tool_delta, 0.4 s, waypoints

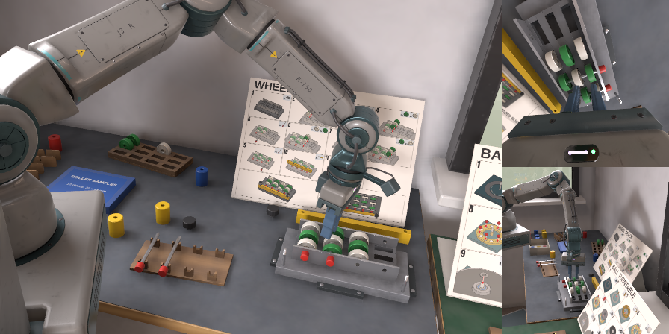R 198 561 753, -7 100 2, -51 -2 -86, 20. Base. Camera 648, 3 50 87, 100 -7 0

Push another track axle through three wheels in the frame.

R417588507490488552503 B500500500
